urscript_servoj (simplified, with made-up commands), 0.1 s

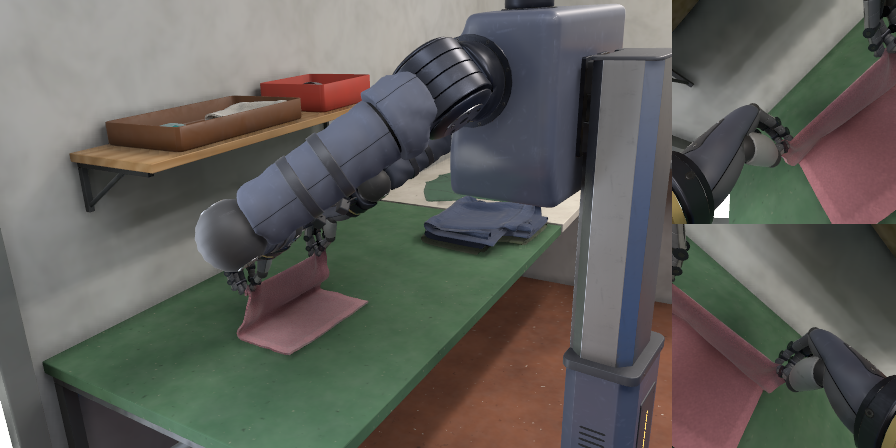R joints 62 31 -100 96 8 -56 88, 567 -65 115, 21 4 -98, 96 19 21, 0, tips 16 46 121, 22 60 127, 2 55 126, -13 48 122, -28 50 109. L joints 47 45 -82 104 6 -51 75, 551 157 115, 21 -4 -98, -96 16 -21, 0, tips 13 -49 120, 23 -56 125, 4 -58 126, -12 -50 122, -27 -52 110. Torso joints 844. Base. Camera -365 957 647, 62 -72 -32, -77 -63 -5
right: servoj([1.0852, 0.5348, -1.7505, 1.6814, 0.1436, -0.9789, 1.5346])
right: rq_move(255)
right: set_thumb([0.016, 0.046, 0.121])
right: set_index([0.022, 0.060, 0.127])
right: set_middle([0.002, 0.055, 0.126])
right: set_ring([-0.013, 0.048, 0.122])
right: set_little([-0.028, 0.050, 0.109])
left: servoj([0.8149, 0.7902, -1.4247, 1.8071, 0.0985, -0.8987, 1.3108])
left: rq_move(255)
left: set_thumb([0.013, -0.049, 0.120])
left: set_index([0.023, -0.056, 0.125])
left: set_middle([0.004, -0.058, 0.126])
left: set_ring([-0.012, -0.050, 0.122])
left: set_little([-0.027, -0.052, 0.110])
set_torso([0.844])
set_base([0.000, 0.000, 0.0000])

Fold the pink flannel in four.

right: servoj([1.0210, 0.5614, -1.7483, 1.7467, 0.0103, -1.0258, 1.5957])
right: set_thumb([0.021, 0.080, 0.100])
right: set_index([0.019, 0.029, 0.112])
right: set_middle([0.005, 0.042, 0.119])
right: set_ring([-0.013, 0.049, 0.122])
left: servoj([0.7362, 0.8112, -1.4117, 1.8630, -0.0389, -0.9186, 1.3786])
left: set_thumb([0.021, -0.079, 0.101])
left: set_index([0.019, -0.033, 0.114])
left: set_middle([0.005, -0.043, 0.119])
set_base([0.000, 0.000, -0.0001])
